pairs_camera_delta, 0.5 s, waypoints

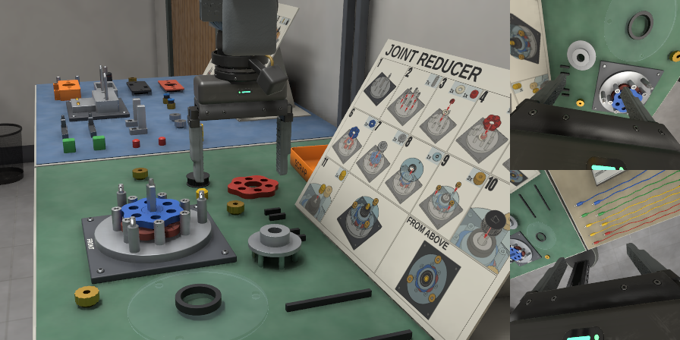R -12 -78 299, -1 94 34, 16 34 -93, 110. L -18 -3 806, 0 94 34, -97 8 -23, 100. Base. Camera 398, 1 -94 -34

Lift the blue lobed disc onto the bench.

R: position x=+0 y=+0 z=+0 rotation rx=+0.0 ry=+0.0 rz=+0.0 | L: position x=-116 y=-8 z=+38 rotation rx=-0.1 ry=-25.3 rz=-8.9 | base forward=+0 left=+0 turn_left=+0.0
